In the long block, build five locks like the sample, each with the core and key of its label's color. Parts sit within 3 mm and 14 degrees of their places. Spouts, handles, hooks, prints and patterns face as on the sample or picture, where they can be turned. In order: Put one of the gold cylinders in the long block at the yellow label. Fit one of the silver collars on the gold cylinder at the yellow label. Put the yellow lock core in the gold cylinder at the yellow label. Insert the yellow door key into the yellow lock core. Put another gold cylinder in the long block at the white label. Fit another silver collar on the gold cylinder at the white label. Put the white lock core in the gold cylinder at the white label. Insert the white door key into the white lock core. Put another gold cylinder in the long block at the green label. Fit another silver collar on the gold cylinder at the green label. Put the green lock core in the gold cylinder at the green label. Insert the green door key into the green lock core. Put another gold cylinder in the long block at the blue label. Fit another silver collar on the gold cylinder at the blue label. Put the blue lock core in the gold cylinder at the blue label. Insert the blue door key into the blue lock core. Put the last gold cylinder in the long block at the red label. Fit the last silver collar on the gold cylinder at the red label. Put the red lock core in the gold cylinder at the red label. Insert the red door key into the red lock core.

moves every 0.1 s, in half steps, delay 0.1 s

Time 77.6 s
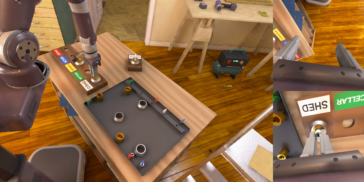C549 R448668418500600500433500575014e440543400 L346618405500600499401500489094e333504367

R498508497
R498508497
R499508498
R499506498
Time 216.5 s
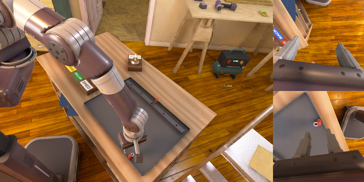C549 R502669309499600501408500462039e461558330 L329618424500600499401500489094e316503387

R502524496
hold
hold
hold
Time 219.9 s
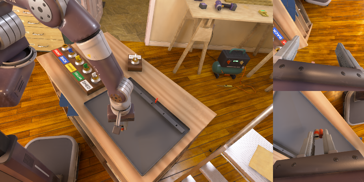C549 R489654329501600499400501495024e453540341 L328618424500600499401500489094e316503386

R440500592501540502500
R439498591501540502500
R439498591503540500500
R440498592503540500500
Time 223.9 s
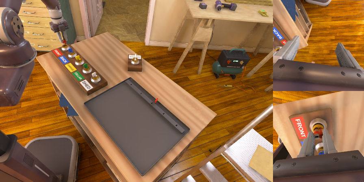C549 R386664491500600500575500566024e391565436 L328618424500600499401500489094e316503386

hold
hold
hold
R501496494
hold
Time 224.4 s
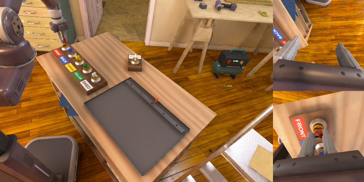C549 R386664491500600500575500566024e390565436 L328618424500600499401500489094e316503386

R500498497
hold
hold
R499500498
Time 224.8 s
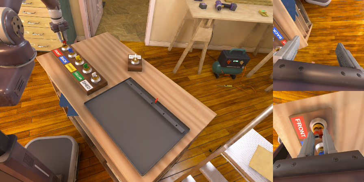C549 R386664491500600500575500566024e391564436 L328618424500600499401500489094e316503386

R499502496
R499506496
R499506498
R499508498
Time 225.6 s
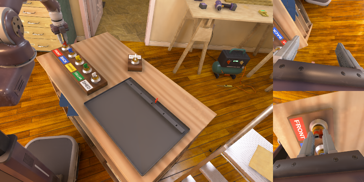C549 R386667491500600500575500566024e390567436 L328618424500600499401500489094e316503386

R499508498
R498508497
R499508498
R500508497
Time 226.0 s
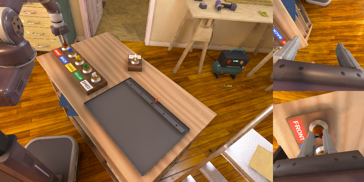C549 R386670491501600500575499566024e390569436 L328618424500600499401500489094e316503386

R500508497
R500506497
R499506498
R499504498
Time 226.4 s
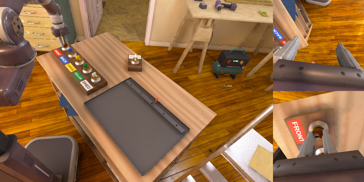C549 R386672491501600500575499566024e390571436 L328618424500600499401500489094e316503386

hold
hold
R500498497500500500511
hold
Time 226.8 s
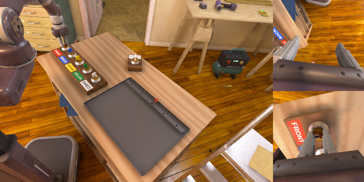C549 R386673491501600500575499566027e390572436 L328618424500600499401500489094e316503386

hold
hold
R499496498
R499486498
R499474498
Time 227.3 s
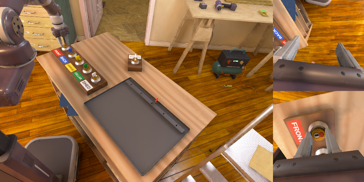C549 R386672491501600500575499566035e390572437 L328618424500600499401500489094e316503386

R500456497
R500442497
R499448496
R499462498
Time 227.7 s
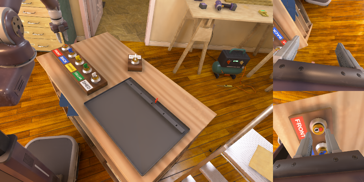C549 R386663491501600501575499566035e390564436 L328618424500600499401500489094e316503386

R499482498
hold
hold
hold
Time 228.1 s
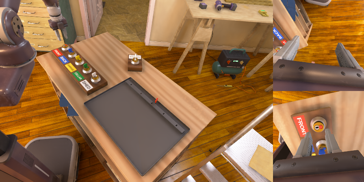C549 R386660491501600500575499566035e390561435 L328618424500600499401500489094e316503386

B499499500
B492494500
R500496497 B480486500
B470479500
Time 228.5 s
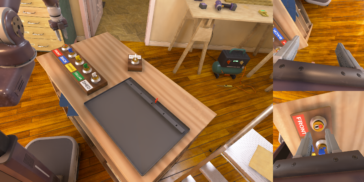C549 R387660490501600500575499566035e391560435 L329618423500600499401500489094e317503385

B467478500
B474482500
B486490500
hold
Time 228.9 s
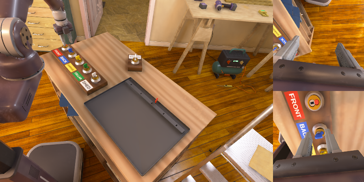C549 R399659476500600501575499566035e401560423 L341617409499600500401499489094e326503374

hold
hold
hold
hold
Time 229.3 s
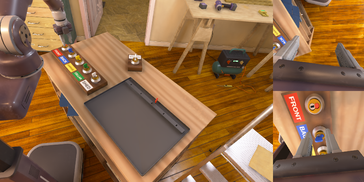C549 R396661479501600500575499566035e401561423 L339619413500600499401500489094e327503374

hold
hold
hold
hold
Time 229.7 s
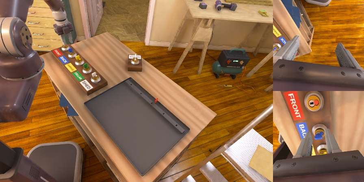C549 R398660478501600500575499566035e402560423 L340618411500600499401500489094e327503373

hold
R513496487500496500500
R532496475500488500500
R555498460500478500500
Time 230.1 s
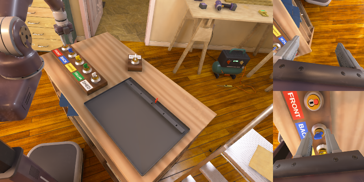C549 R399660477501600500574499567035e402560423 L340618411500600499401500489094e327503373

R575498447500472500497
R588498437500468500500
R592498433500464500500
R595498430499462498500
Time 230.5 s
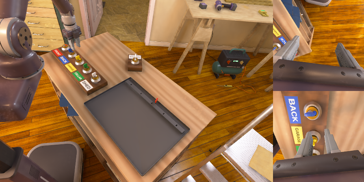C549 R415660466500600501558499581032e411552419 L340618411500600499401500489094e327503374

R595498430499462498500
R595498430499464498500
R594498432499464498497
R594498432497464500500
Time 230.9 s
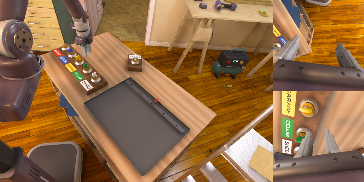C549 R433660454500600501537499593032e423546413 L340618411500600499401500489094e327503374

R597498432499464498500
R597498432499464498500
R595498433499462498500
R594498429499462498500
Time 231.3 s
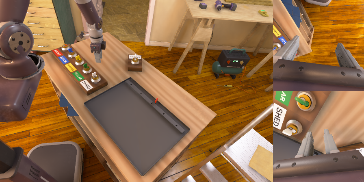C549 R455660438500600501508499600029e437543406 L340618411500600499401500489094e327503374

R595498430499464498496
R597498432499464498500
R597498432499462498500
R595498430499462498500
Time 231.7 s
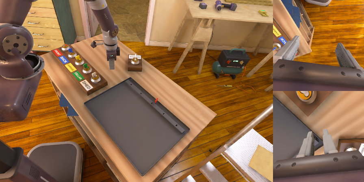C549 R475660424500600501481499598025e450543398 L340618411500600499401500489094e327503374

R595498430499464498500
R597496432499464498500
R597496432499462498497
R597498432499464498500
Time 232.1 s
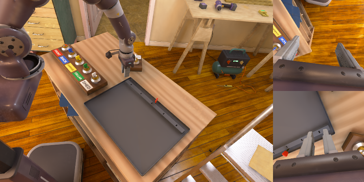C549 R495660410499600501456499590025e462545388 L340618411500600499401500489094e327503374

R595498430499464498500
R595498430500464497500
R595498433500464497500
R594502435499464498500
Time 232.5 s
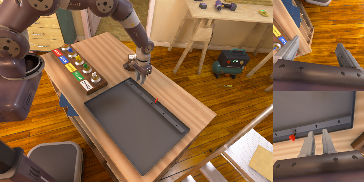C549 R515660396499600501434499575022e472549379 L340618411500600499401500489094e327503374

R588508437499466498497
R578522444499470498500
R564534452499474498500
R542540470500484497500
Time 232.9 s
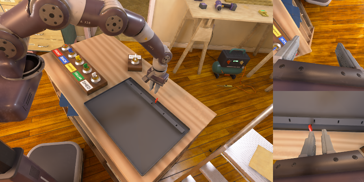C549 R533663384499600500418499558019e480560370 L340618411500600499401500489094e327503374

R519534485500492497500
R505520496
hold
hold
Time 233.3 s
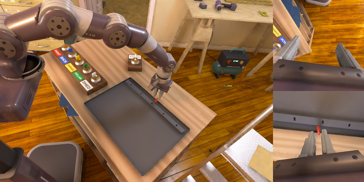C549 R537669381500600500415499553019e483570368 L340618411500600499401500489094e327503374

R499498498
R499500498
R499508498
R500518500
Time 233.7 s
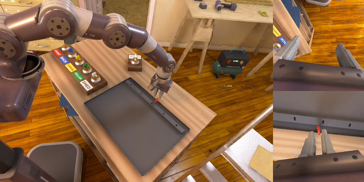C549 R537670381500600500415500553019e483570368 L340618411500600499401500489094e327503374

R498530501
R498536501
R499534498
R499524498
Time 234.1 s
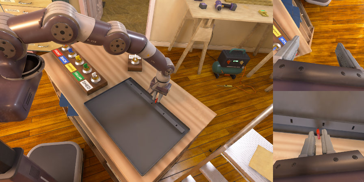C549 R537677382500600500415500553019e483576368 L340618411500600499401500489094e327503374

R496512498
R499502498
hold
R499498498499500498481
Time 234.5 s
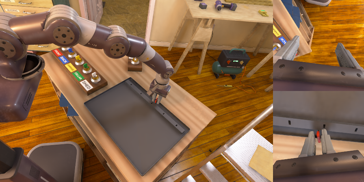C549 R537679381500600500415500553019e483580368 L340618411500600499401500489094e327503374

hold
R497496500
hold
hold
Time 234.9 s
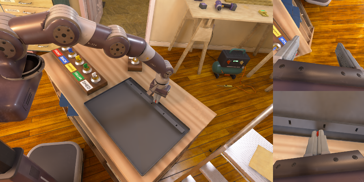C549 R537679382500600500415501553005e483580368 L340618411500600499401500489094e327503374

hold
R499482498
R499464498
R499438498
R496418498
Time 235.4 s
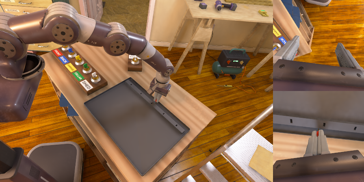C549 R537676382501600500415501553005e483576368 L340618411500600499401500489094e327503374

R496402498
R496400498
R499418498
R499448498
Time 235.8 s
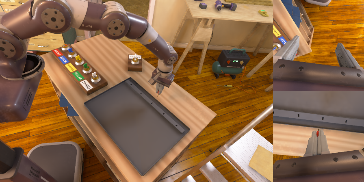C549 R537658381501600500415501553005e482559368 L340618411500600499401500489094e327503374

R499474498
hold
hold
hold
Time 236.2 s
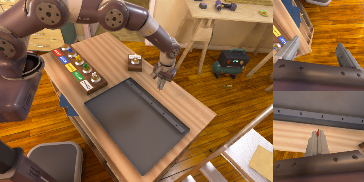C549 R537651381500600500415501553005e481554368 L340618411500600499401500489094e327503374

hold
B508506500
B520514500
B531522500
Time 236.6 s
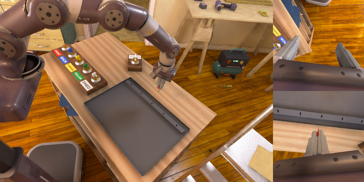C549 R536652382500600500415500553005e480554368 L339617412499600500401499489094e326503374

B533523500
B527519500
B515510500
hold
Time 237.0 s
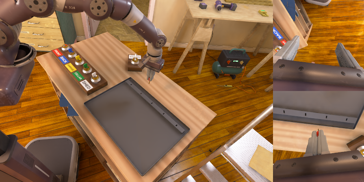C549 R524650396501600499415502553005e470554380 L327619426501600499401500489094e316503386

hold
hold
hold
hold
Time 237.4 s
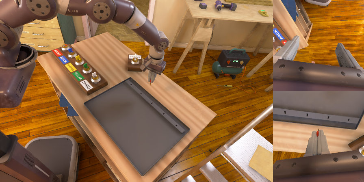C549 R527652393500600500415500553005e470555380 L330617423499600500401499489094e316503386

hold
hold
hold
hold
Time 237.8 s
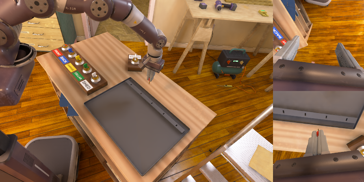C549 R525651395501600499415501553005e470554381 L328618425500600499401500489094e315503387

hold
R483496508
R466496521500502500500
R443496537500504500500
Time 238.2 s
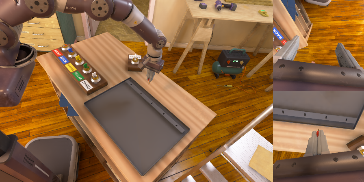C549 R525651395500600500415501553005e469554381 L329618424500600499401500489094e315503387

R424498549500504500500
R409498559500504500500
R404498562501506502500
R401498565501506502500
